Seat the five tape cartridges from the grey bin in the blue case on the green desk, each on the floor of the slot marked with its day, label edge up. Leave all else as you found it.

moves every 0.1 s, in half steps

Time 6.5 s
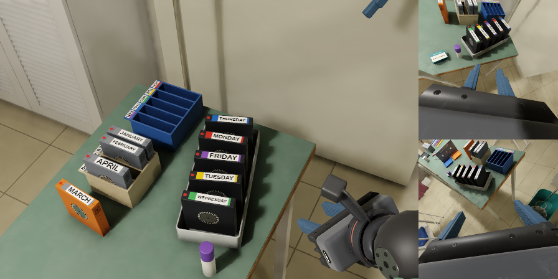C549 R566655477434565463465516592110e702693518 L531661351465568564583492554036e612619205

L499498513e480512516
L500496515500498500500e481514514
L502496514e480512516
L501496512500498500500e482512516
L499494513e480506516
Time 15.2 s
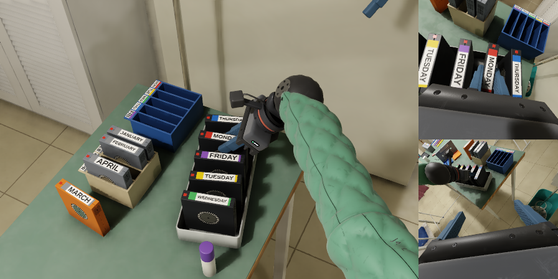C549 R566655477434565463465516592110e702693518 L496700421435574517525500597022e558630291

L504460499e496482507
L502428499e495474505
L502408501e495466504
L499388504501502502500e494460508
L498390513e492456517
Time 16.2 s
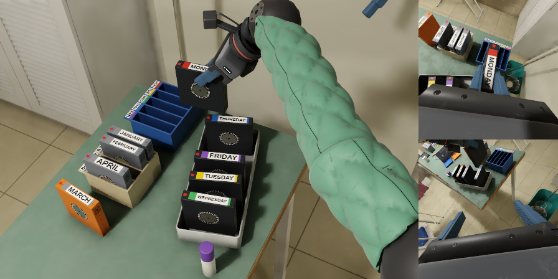C549 R566655477434565463465516592110e702693518 L485668441437574525537500593022e555615303

L451496597501518502500e495508607
L454498594501518502500e497512615
L456502587501514502500e503516612
L462506571501510502500
R501496498 L470510556
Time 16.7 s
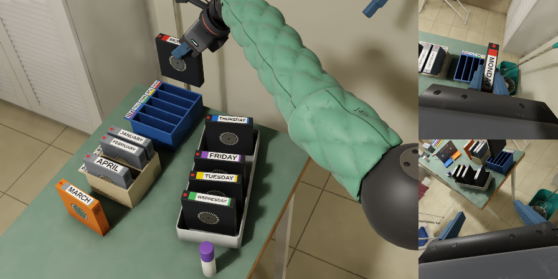C549 R566655477434565463465516592110e702693518 L473670464441574532548501588022e555615327

L480510539
L488508524
L494502510
hold
L501496498
R501498498
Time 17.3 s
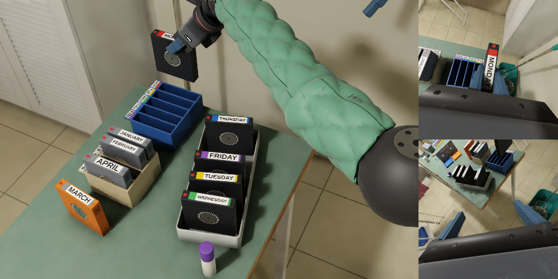C549 R566655477434565463465516592110e702693518 L471671469440573532548501588022e556617335

hold
hold
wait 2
R501496498 L501494496
hold
hold
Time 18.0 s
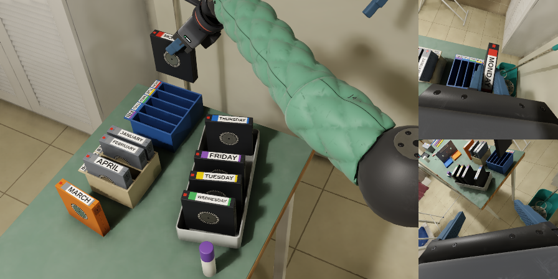C549 R566655477434565463465516592110e702693518 L470671469440574532548501588022e556617335

hold
L499510498
L497526497501500498500
L497544497
L499552498
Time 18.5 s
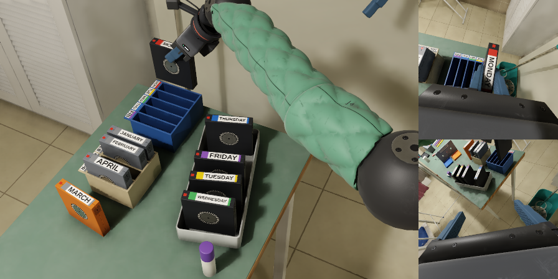C549 R566655477434565463465516592110e702693518 L470678469441574533548500588022e556620336

L504550499
L503534497
L503520497
L503516497
hold
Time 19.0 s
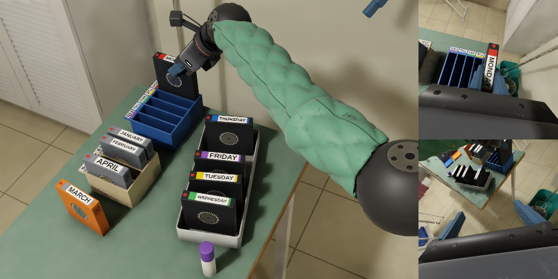C549 R566655477434565463465516592110e702693518 L470687469441574533548500588022e557625337

L501498498
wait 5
L503494497
hold
hold
hold
L504512499
L504528499
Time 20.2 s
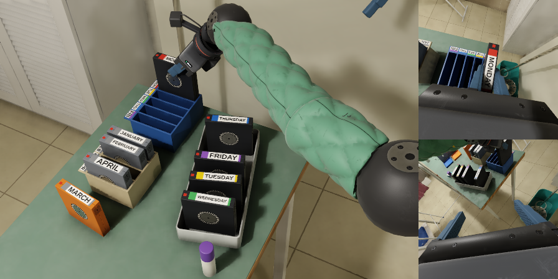C549 R566655477434565463465516592110e702693518 L470688469441574533548500588022e557626337

L501544498
L501550498e511530532
L503546497
L503526497
L503514497
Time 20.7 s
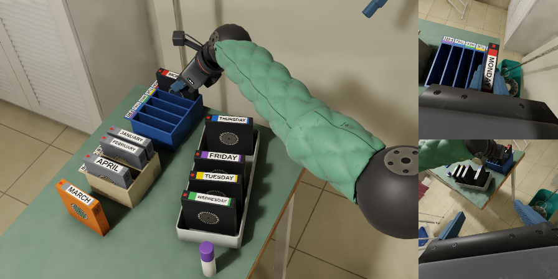C549 R566655477434565463465516592110e702693518 L470699469441574533548500588022e558631339

L503504497500500500514
hold
hold
hold
L502498499
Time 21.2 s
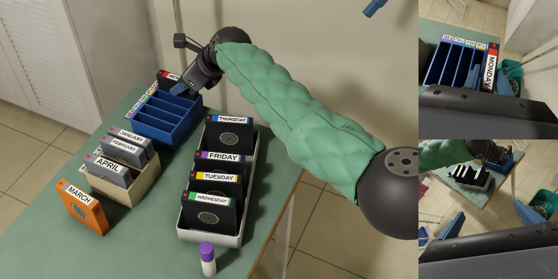C549 R566655477434565463465516592110e702693518 L470701469441574533548500588036e558631339

hold
hold
hold
L501480496
L501460496
L501432498
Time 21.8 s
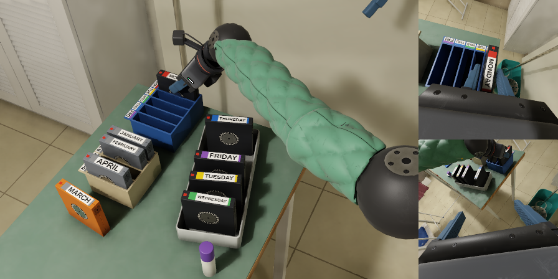C549 R566655477434565463465516592110e702693518 L470697469441574532548500588036e558630339

L506420490500498500500
L511426457500496500500
L519452422500492500500
L522476396500490500500
R501496496 L525494391500490500500e496498414
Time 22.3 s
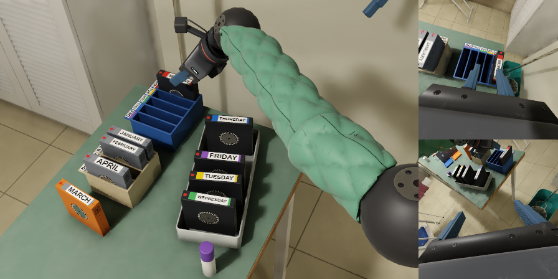C549 R566655477434565463465516592110e702693518 L472684459440574530544500590036e555623323

L524502387500490500500
L527502389500490500500
L527502390499490498500
L527502390499490498500
R502498501 L527502389499490498500e513498420
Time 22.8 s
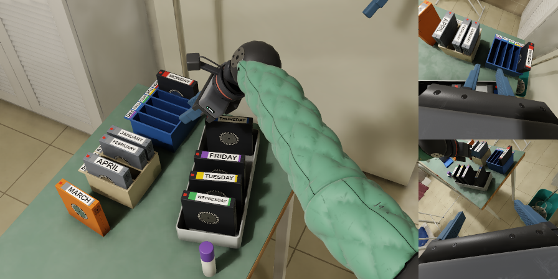C549 R566655477434565463465516592110e702693518 L479684427437574524535500593036e556622296

L527502389500488500500
L527500390500488500500
L527504390499490498500
R502496499 L524502395499492498500
L523504404500492500500e523496435
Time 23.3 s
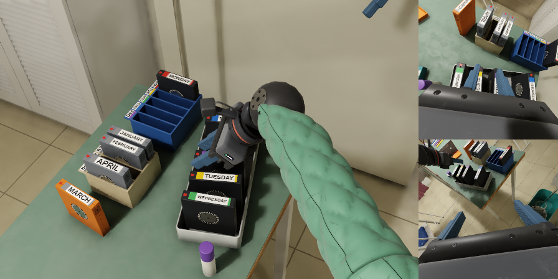C549 R566655477434565463465516592110e702693518 L485685399436574519527499596036e563621271

L523508419498494501500e521500448
L519510434e518504460
L514510454e510506478
L510506468500498500500
L506502486
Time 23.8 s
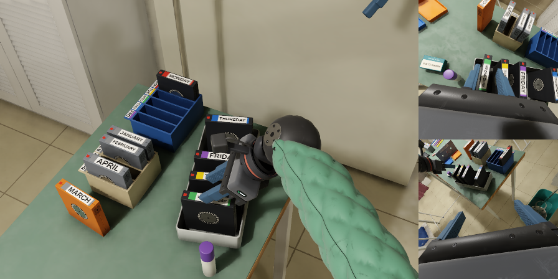C549 R566655477434565463465516592110e702693518 L489688383435574516524500597036e568620258

hold
hold
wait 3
L503496503
hold
L503496503
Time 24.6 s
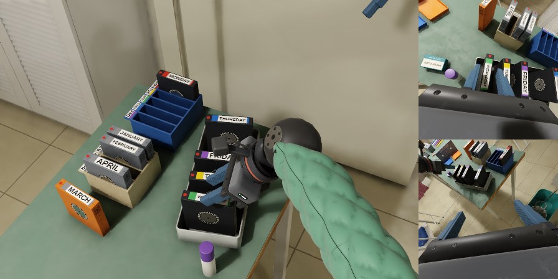C549 R566655477434565463465516592110e702693518 L489688383435574516524500597036e568621257

hold
hold
L504508501
L504522501
L502538501
R502498501 L502542501
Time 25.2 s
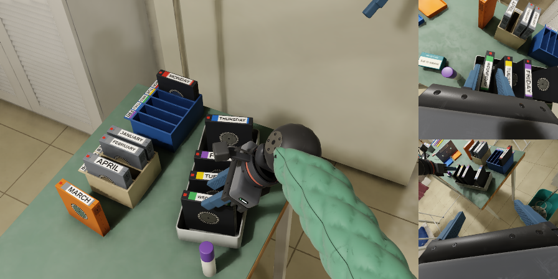C549 R566655477434565463465516592110e702693518 L489693383435574516524500597036e568623258

L502538501
L502530501
L502516501
L504506501
hold
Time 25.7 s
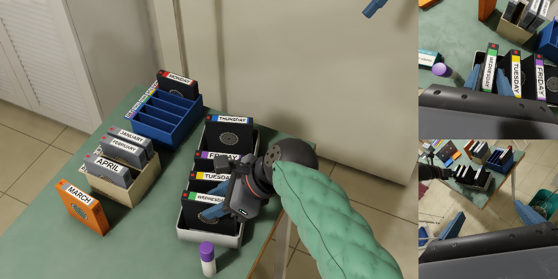C549 R566655477434565463465516592110e702693518 L489700383435574516523500597036e568627259

hold
L502496501500500500464
hold
hold
hold
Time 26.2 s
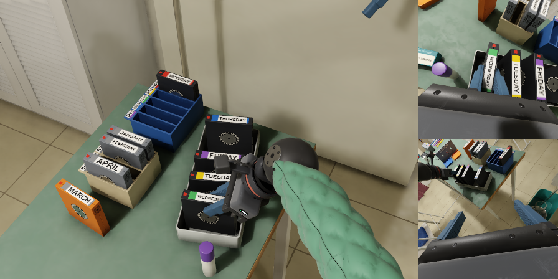C549 R566655477434565463465516592110e702693518 L489700383435574516524500597022e568627259

hold
hold
L502480499e493492512
L502460499
L502430499
L504406501
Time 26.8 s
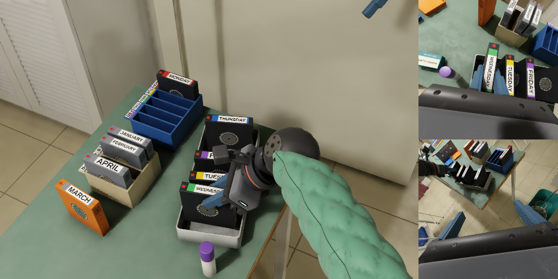C549 R566655477434565463465516592110e702693518 L489691383435574516524500597022e568623258

L501388504e493464506
L499390513500502500500e488460518
L489404541500504500500e478470541
L478428571500508500500e468484569
L468458594500510500500e462494588
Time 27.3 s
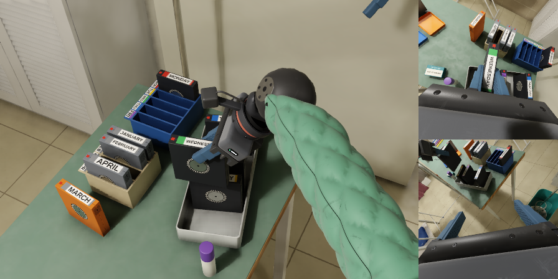C549 R566655477434565463465516592110e703693518 L485668393436575519528500596022e565614263

L465482603501512502500e462502600
L466494607501512502500e463506610
L467494609501514502500e467506611
L467494605501514502500
L466494607501514502500
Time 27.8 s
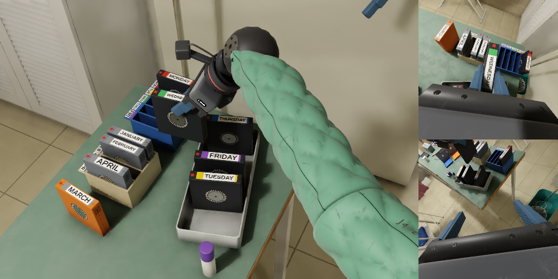C549 R566655477434565463465516592110e702693518 L476668419438575525538500593022e557614287

L467496605501512502500
L467498605501512502500
L469500602500510500500
L469502596501510502500e495512620
L474506578501506502500
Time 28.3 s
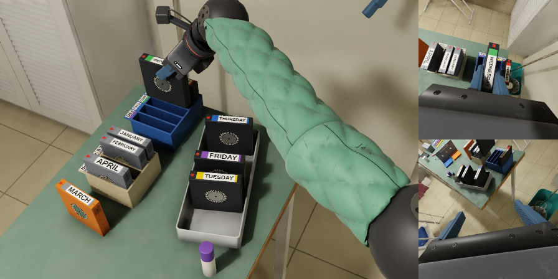C549 R566655477434565463465516592110e702693518 L466669448441574532547500588022e555615314

L480508562501504502500
L487510543
L491506526
L497500511
hold
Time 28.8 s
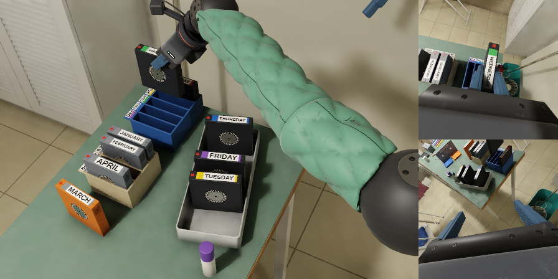C549 R566655477434565463465516592110e703693518 L463671457441574532548500588022e555617326

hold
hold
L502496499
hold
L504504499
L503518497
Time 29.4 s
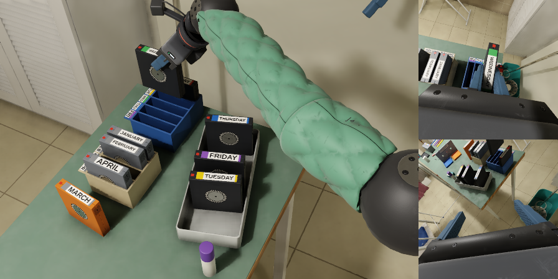C549 R566655477434565463465516592110e702693518 L464672457441574532548500588022e555617326

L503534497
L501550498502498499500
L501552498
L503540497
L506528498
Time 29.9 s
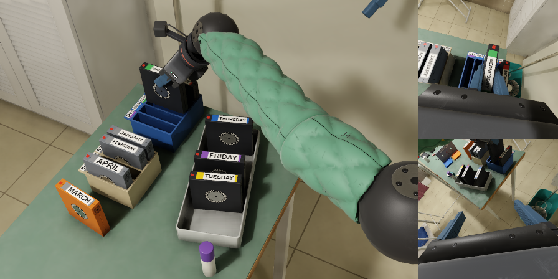C549 R566655477434565463465516592110e702693518 L463685457441574532547499588022e556624327

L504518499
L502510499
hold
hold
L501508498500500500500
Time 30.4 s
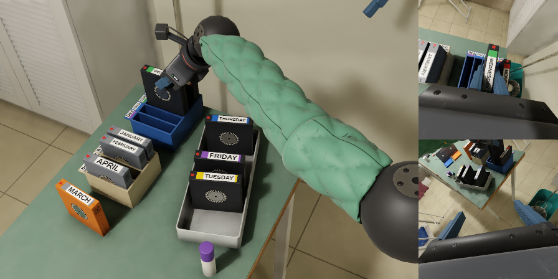C549 R566655477434565463465516592110e702693518 L464686457441574532548500588022e556625328

hold
L503504497
L503496497
L503490497
L501482498
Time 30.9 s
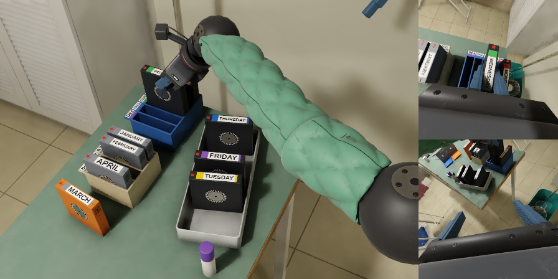C549 R566655477434565463465516592110e702693518 L463685457441574532548500588022e556625328

L501478498e502496520
Le501498525
hold
hold
hold
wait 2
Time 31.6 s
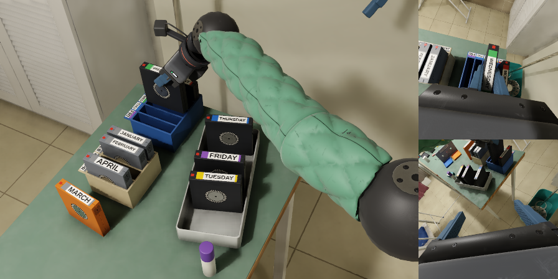C549 R566655477434565463465516592110e702693518 L463683457441574532548500588022e556623327

L503496495
hold
hold
hold
L504494499499500496500
